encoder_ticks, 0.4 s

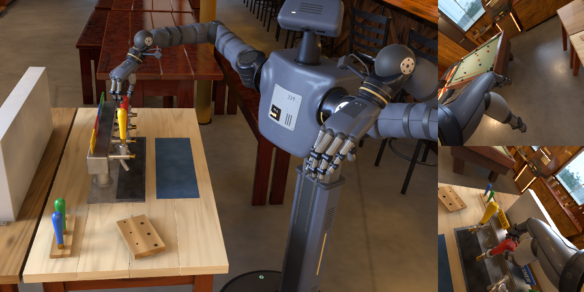R joints 60 105 -60 106 107 -51 -15, 427 -508 321, 3 1 -100, 97 24 3, 22, tips 15 28 124, 25 65 125, 7 64 125, -10 43 56, -22 42 51. L joints 28 110 6 107 107 -81 19, 400 443 529, 0 0 -100, -100 0 0, 96, tips 15 12 123, 21 -106 124, 4 -106 125, -13 -107 122, -28 -104 102. Torso joints 773. Base. Camera 1055 953 969, -52 -71 -47, -82 56 6
2731,3244,1369,3255,3263,1466,1883,22,15,28,124,25,65,125,7,64,125,-10,43,56,-22,42,51,2366,3295,2116,3270,3271,1127,2260,96,15,12,123,21,-106,124,4,-106,125,-13,-107,122,-28,-104,102,773,0,0,2048

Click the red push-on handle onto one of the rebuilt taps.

2722,3237,1348,3249,3263,1485,1873,7,18,61,110,21,45,118,6,47,118,-10,43,56,-21,41,51,2350,3302,2126,3268,3275,1133,2262,96,15,12,123,21,-106,124,4,-106,125,-13,-107,122,-28,-104,102,772,0,0,2048
